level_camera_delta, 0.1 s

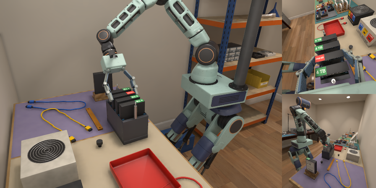R -69 407 810, 33 72 -62, -88 0 -47, 101. Base. Camera 569, 1 44 90, 100 -1 0

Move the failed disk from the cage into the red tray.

R501488499501500499490 B500500500
